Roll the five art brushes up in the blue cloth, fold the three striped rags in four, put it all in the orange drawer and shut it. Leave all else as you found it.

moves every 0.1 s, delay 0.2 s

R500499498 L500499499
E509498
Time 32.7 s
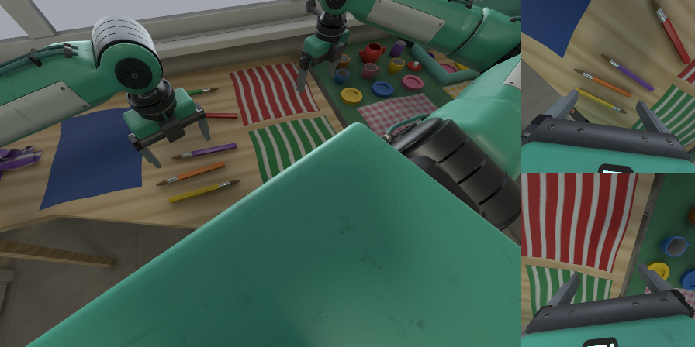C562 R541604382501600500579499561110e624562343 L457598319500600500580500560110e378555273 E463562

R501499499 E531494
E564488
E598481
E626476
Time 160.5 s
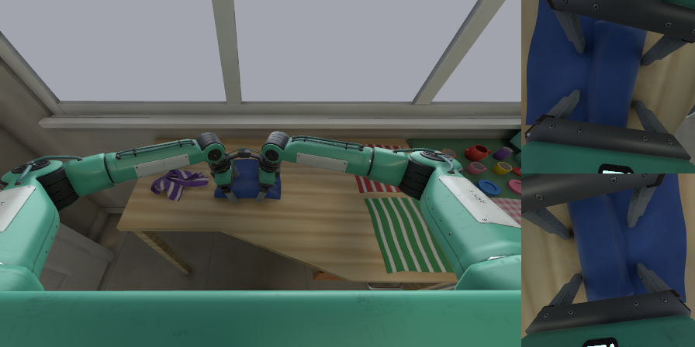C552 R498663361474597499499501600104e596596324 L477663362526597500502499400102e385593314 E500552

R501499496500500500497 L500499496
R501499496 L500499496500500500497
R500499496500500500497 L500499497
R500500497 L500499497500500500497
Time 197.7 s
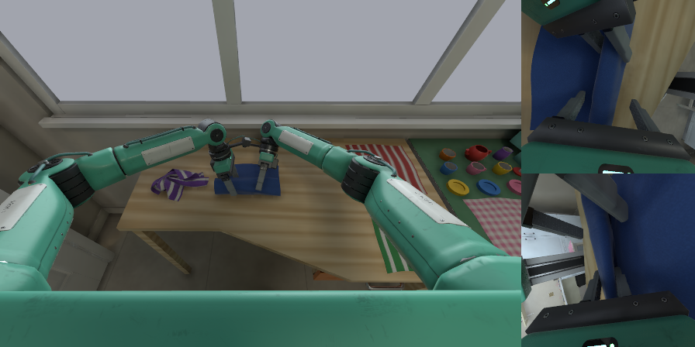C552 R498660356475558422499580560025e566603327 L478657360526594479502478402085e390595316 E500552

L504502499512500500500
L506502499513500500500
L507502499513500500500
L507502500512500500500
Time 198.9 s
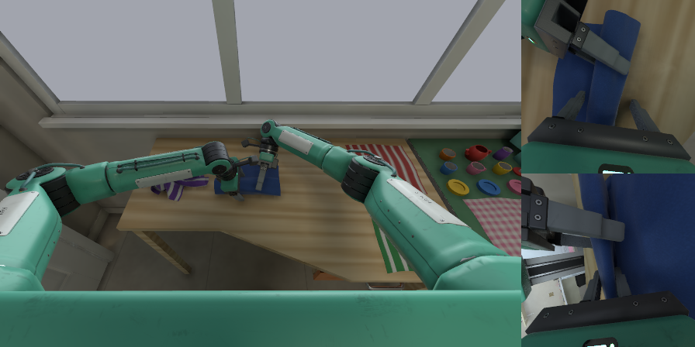C552 R498660356475558422499580560024e566603327 L483660361525595521501521402085e386597312 E500552

L501499499
hold
hold
hold
hold
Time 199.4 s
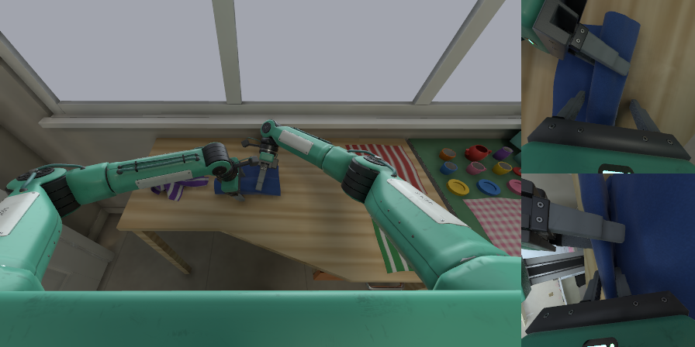C552 R498660356475558422499580560024e566603327 L484660361525595521501521402085e386597312 E500552

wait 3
L500499500500500501497
L500500501
L501500501501500500497
hold
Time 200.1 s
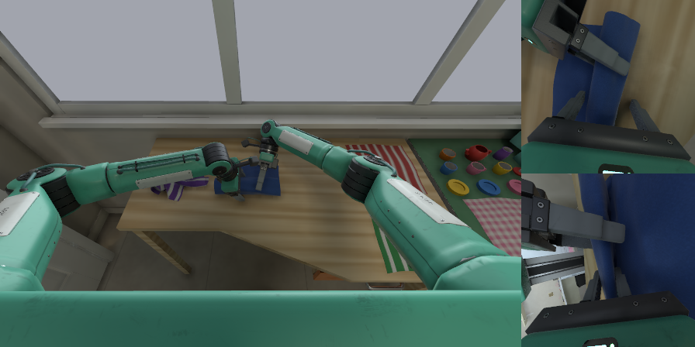C552 R498660356475558422499580560024e566603327 L484660361525595521501521402082e386597312 E500552

L500500500500500500497
L500500501
L501500501500500500497
L501500501
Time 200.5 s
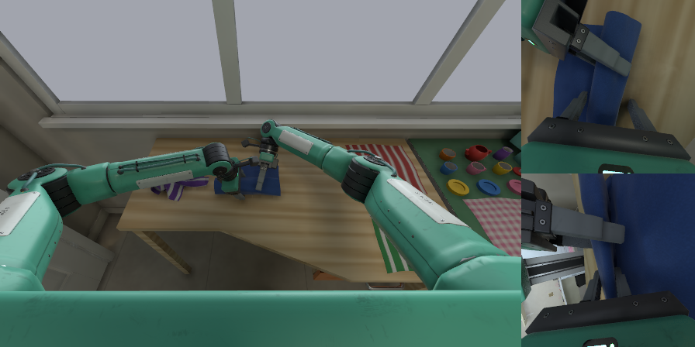C552 R498660356475558422499580560024e566603327 L484661361525595521501521402077e386597312 E500552

L500500501500500500497
hold
L500499500500500500497
hold
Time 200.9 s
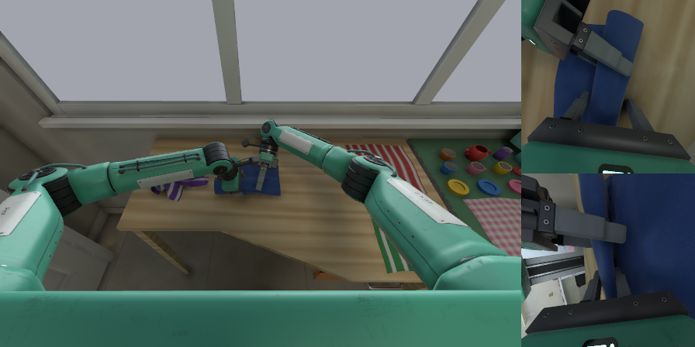C552 R498660356475558422499580560024e566603327 L484661362525595521501521402071e386597312 E500552

L501500499500500500497
L501500499
L500499499500500500497
hold
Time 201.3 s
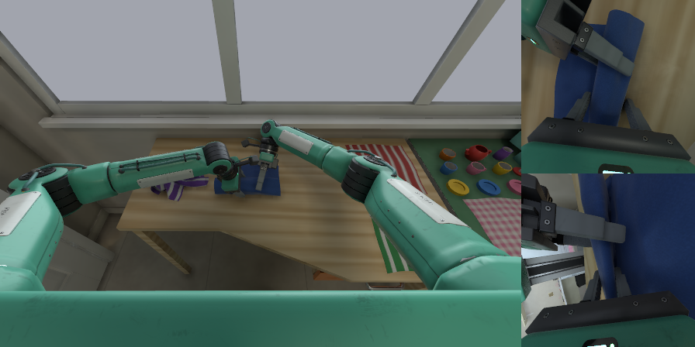C552 R498660356475558422499580560024e566603327 L484661362525595521501521402065e386597312 E500552

L500499499500500500497
hold
R501500498 L501500499500500500497
R501499498501500499503
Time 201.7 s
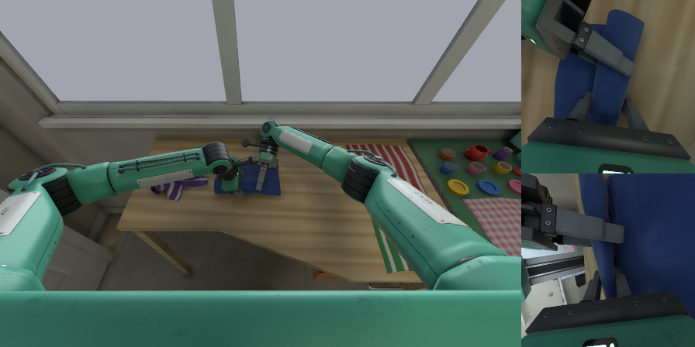C552 R498660356475558422499580560024e566603327 L484661362525595521501521402059e386597312 E500552

R501499498 L501500500500500500497
R501498498501500500504
L500499499499500500497
R501499498500500500504 L500499499
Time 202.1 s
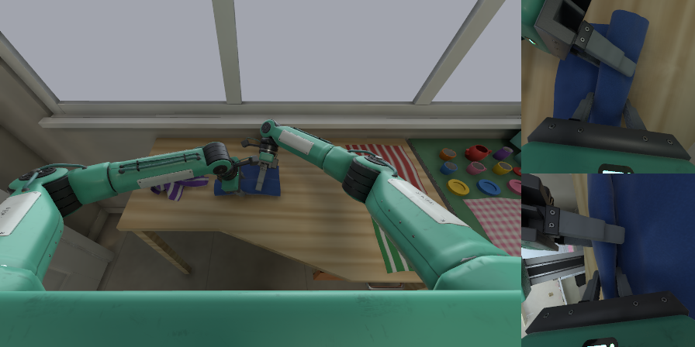C552 R498659356475558423499580560029e567603327 L484661362525595521501521402054e386597312 E500552

R501498498 L500499500500500500497
R501499498500500499503 L501500500500500500500
R501498497 L501500499499500501497
R501498497501500500504
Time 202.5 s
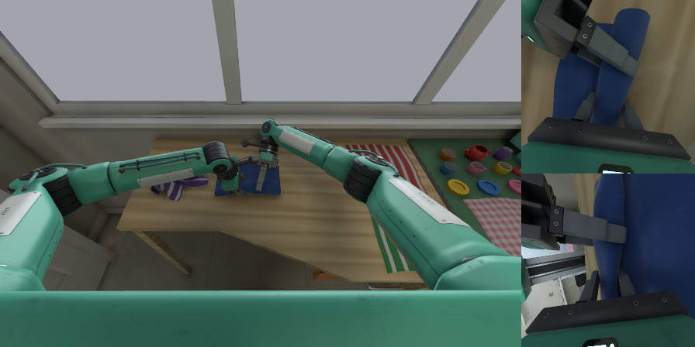C552 R499659355475558422499580560035e568603327 L484661362525595520501520402048e387597312 E500552

L500500499500500500497
R501498498500500500503
L500500500500500500497
R501498498500500500504
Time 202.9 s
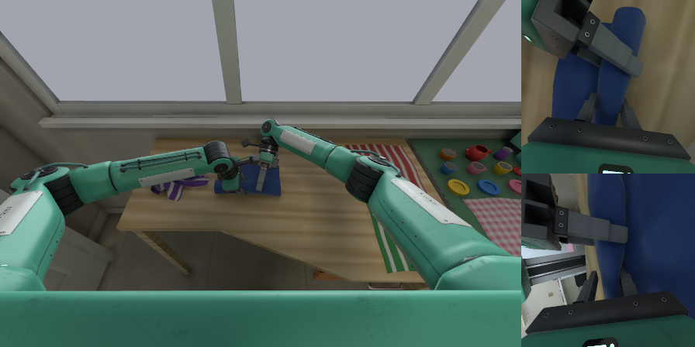C552 R499658355475559423499580561042e569603327 L484661362525595519501519402043e387597313 E500552

R500498497 L501500500499500500500
R500498497500501500503 L501500499499499500497
hold
R501499498500500500503 L500500499500500500497
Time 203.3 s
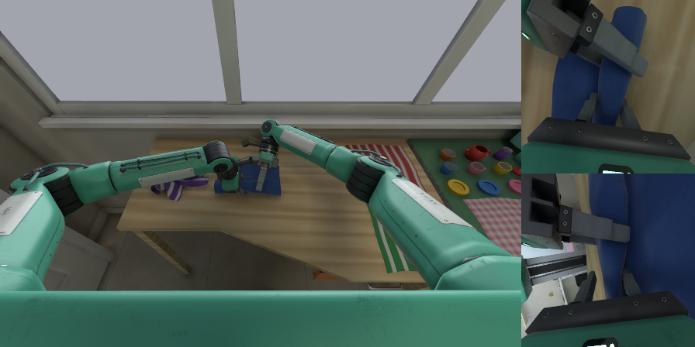C552 R499657354475558423499580560048e569603327 L484662362525595518501518402039e387597313 E500552

hold
L500500500500500500497
hold
hold
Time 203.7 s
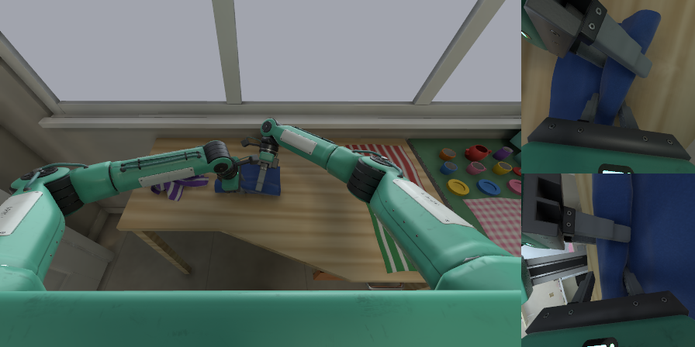C552 R499657354475558423500580560051e570603327 L484662362525595518501518402035e387597313 E500552

hold
hold
hold
R501499499501500500500
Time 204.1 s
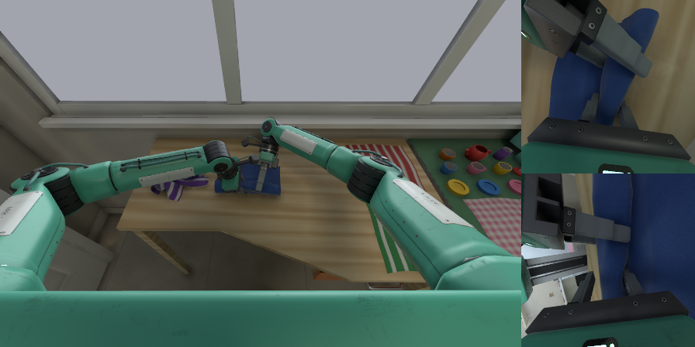C552 R499657354475558423500580560051e570603327 L484662362525595517501518402035e387597313 E500552

R501498499
R501497500501500500500
R500496501501500500500
R500496502503500500500
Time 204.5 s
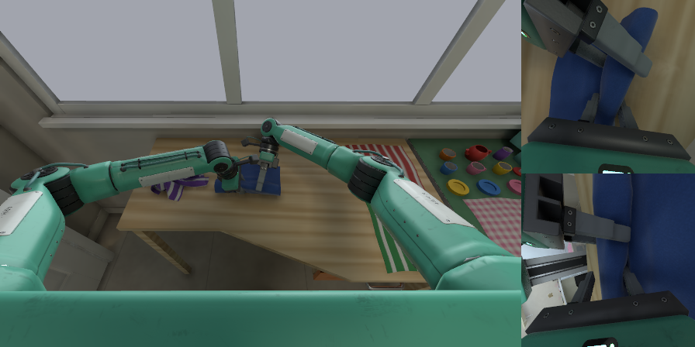C552 R499657354475559424500579561052e570602327 L484662362525595517501518402035e387597313 E500552

R501497503504500500506
R501497504506500500500 L501499499500500500497
R501497504508500500506 L501499499500500500496
R502497505510500500500 L501499499500500500490
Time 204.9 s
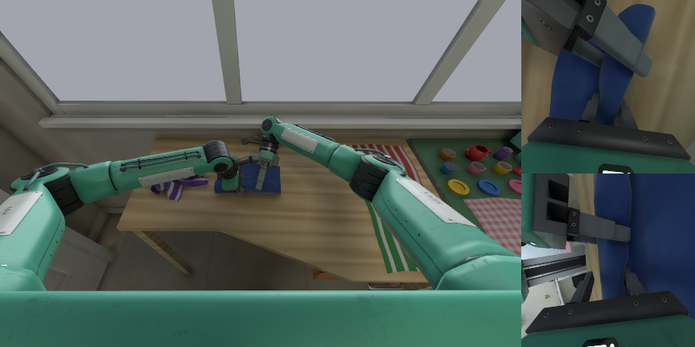C553 R499656356475563426500576565058e572601327 L484662362525595518501518402033e387597313 E500552

R503498505509500501505
R502498503506500501500
hold
hold
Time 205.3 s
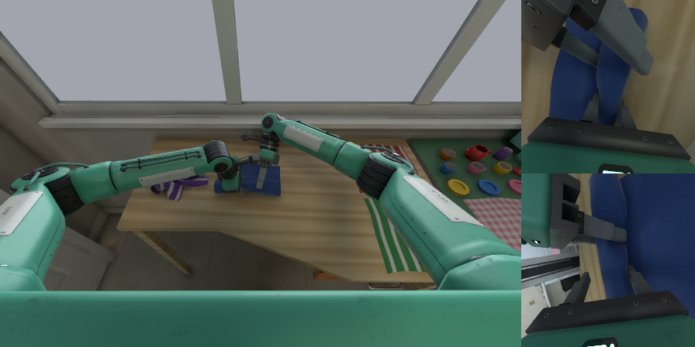C552 R499655358475572435500567574070e576600327 L484662362525595517501518402031e387597313 E500552

R501498502504500500500
R503496504508500500500
R504494507511500500500
R505493509513499500503
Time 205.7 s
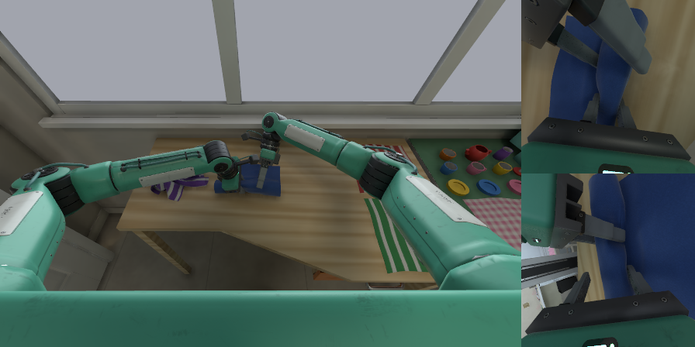C553 R500655359475574438500564577070e579599327 L484662362525595517501518402031e387597313 E500552

R506492510514499500500
R507491510513500500496
R508491509511500500497
R510490509510499499500
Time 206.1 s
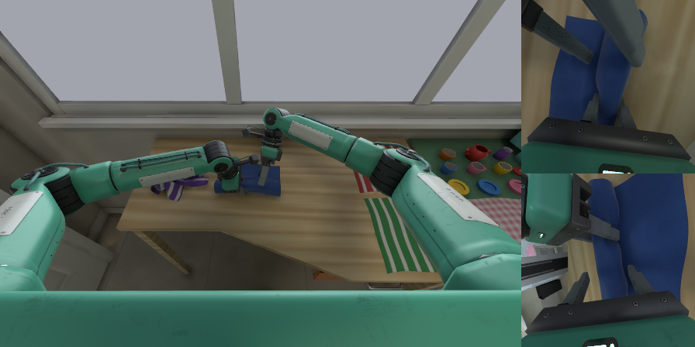C553 R502652363475584453499549587073e585596327 L484662362525595517501518402031e387597313 E500552

R512488508510498498500
R513486508509498497500
R514486507508499496500
R513487507507499496497
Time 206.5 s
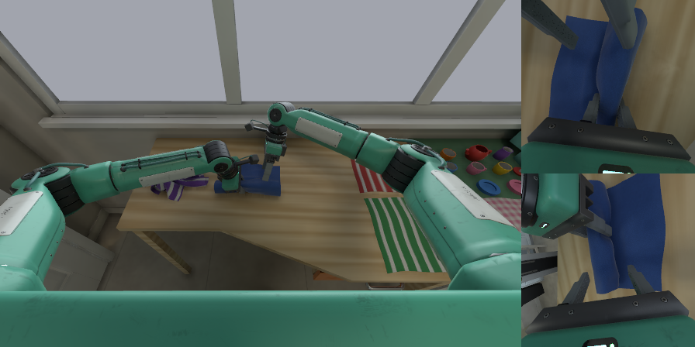C553 R506648367477591465498535594069e591592328 L484662362525595517501518402031e387597313 E500552

R510490505506499497500
R507494503504499498497
R504496501
R502498500500500499497
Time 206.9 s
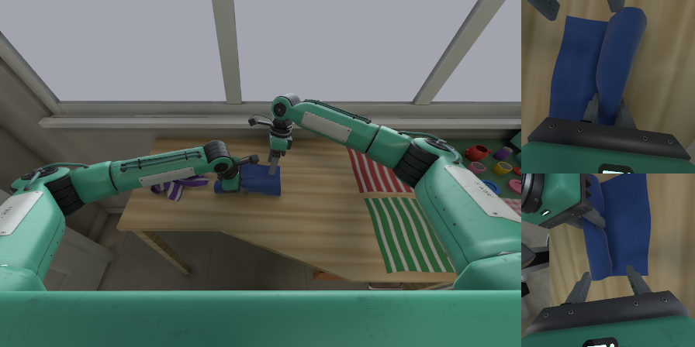C552 R510644370482595474499526596064e594589328 L484662362525595517501518402031e387597313 E500552

R500499499
R500499499500500500497
hold
R500499499500500500497
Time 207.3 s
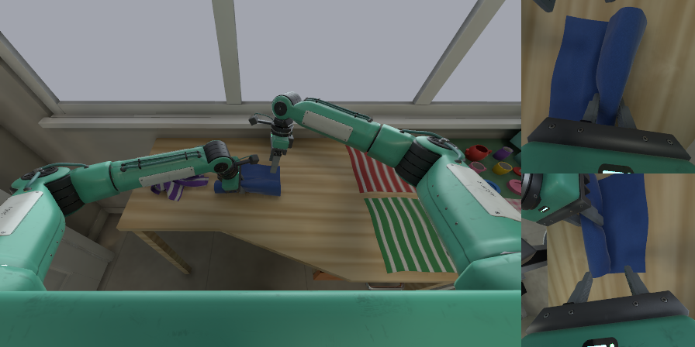C553 R511643370483595474499526597058e594588328 L484662362525595517501518402031e387597313 E500552

hold
R500499499500500500497
hold
L500499499500500500510
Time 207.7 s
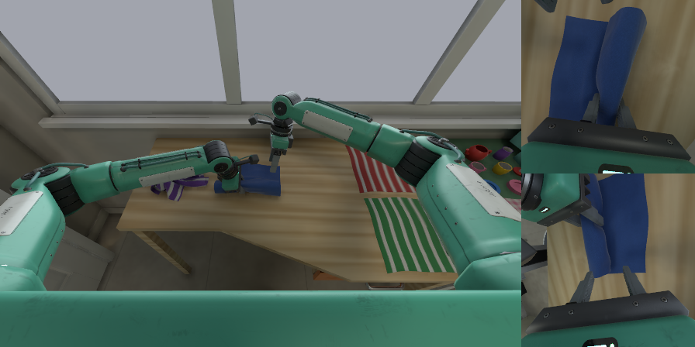C553 R511643370483595474499526597052e594588328 L484662362525595517501518402031e387597313 E500552

L500500499497500500500
L500500499494500500497
L501500499491500500497
L500500498490500500500
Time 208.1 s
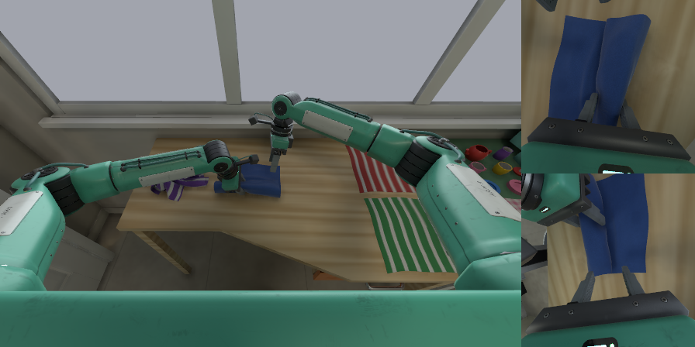C552 R511643370483595474499526597052e594588328 L484662362525596513501513401040e388597313 E500552

L500500498491500500497
L500500498494500500500
L501500497497500500500
L500499495499500500497
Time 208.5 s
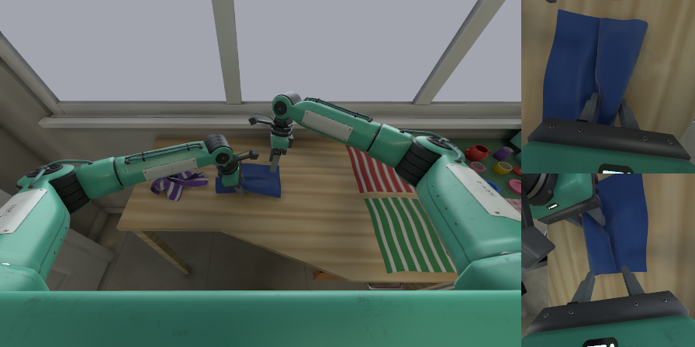C553 R511643370483595474499526597052e594588328 L484662362525597502501502400035e390597315 E500552

L500499492
L500499491
L500500489500500500497
L500499488
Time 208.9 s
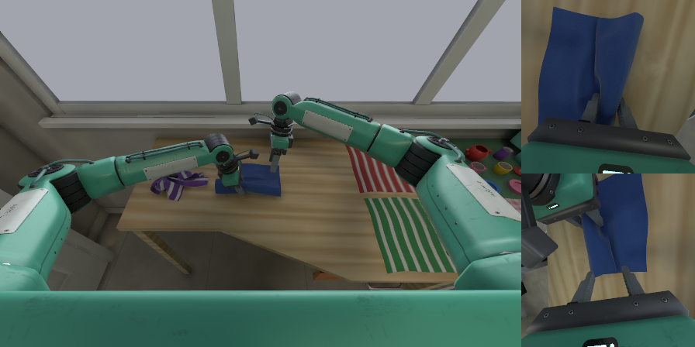C553 R511643370483595474499526597052e594588328 L484662360525597500501500400033e389597314 E500552

L501499487
L501499487
L500499487
L500499488
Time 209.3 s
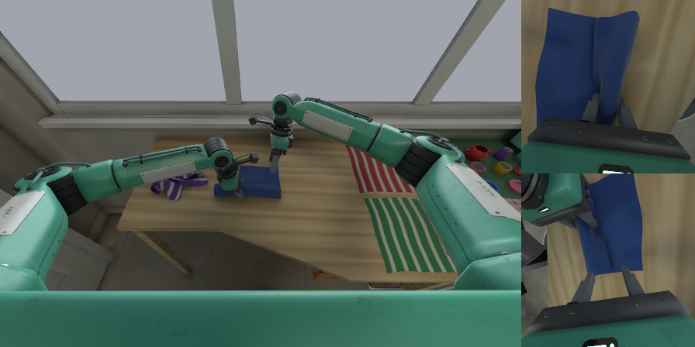C553 R511643370483595474499526597052e594588328 L484662355525597501501500400032e388598313 E500552

L500499489
L500499491
L500499493
L501499495
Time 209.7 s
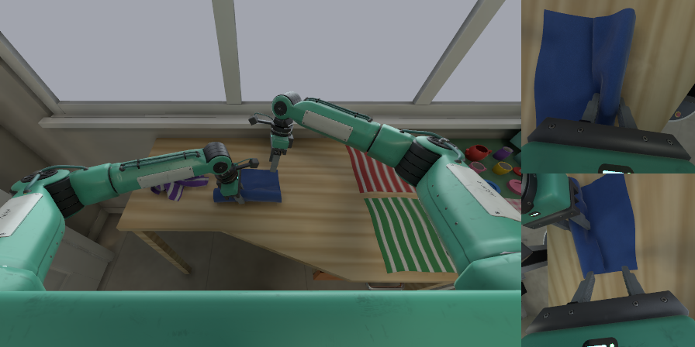C553 R511643370483595474499526597052e594588328 L484662350525597501501500400033e386598311 E500552

hold
hold
hold
L500499500500500500497
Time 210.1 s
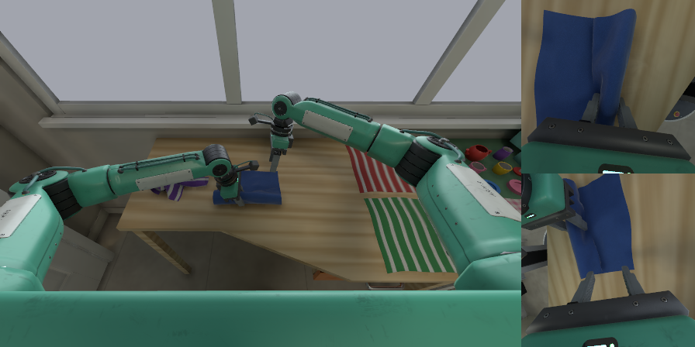C553 R511643370483595474499526597052e594588328 L484662349525597501501500400033e386599311 E500552

L500499501500500500505
L500499502
L500499502500500500509
L500499502
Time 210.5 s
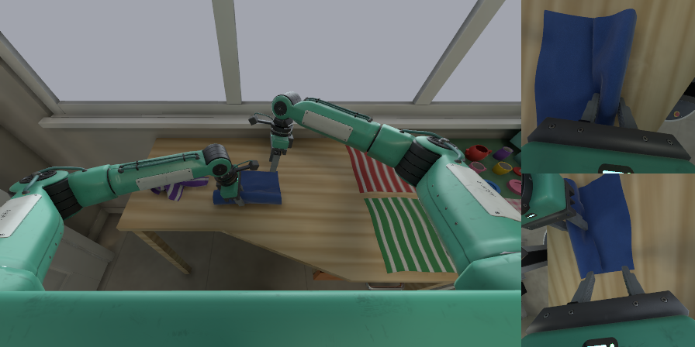C552 R511643370483595474499526597052e594588328 L484662350525597500501500400038e386598311 E500552

L500499502500500500505
L500499502
L501499502500500500505
L501499502
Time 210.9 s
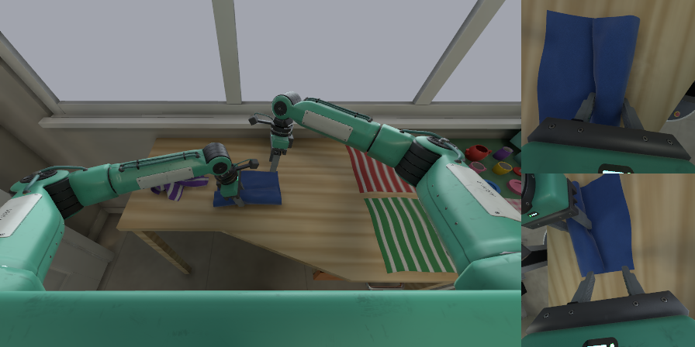C553 R511643370483595474499526597052e594588328 L484663351525597500501500400053e386598312 E500552

L500499502501500500505
L500499502
L500499502500500500505
L500499502
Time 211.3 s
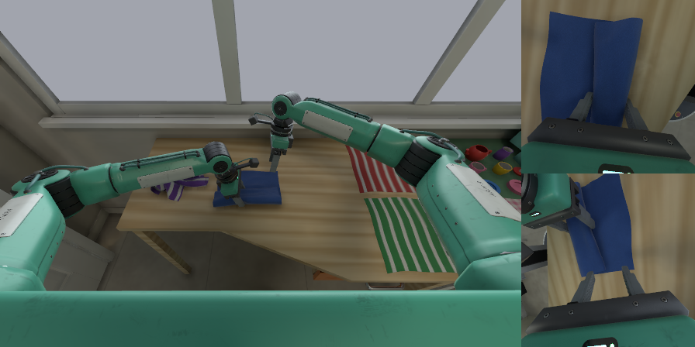C553 R511643370483595474499526597052e594588328 L484663352525597501501500400058e387598312 E500552

L500499502500500500505
L500499502
L500499502500500500505
L500499502
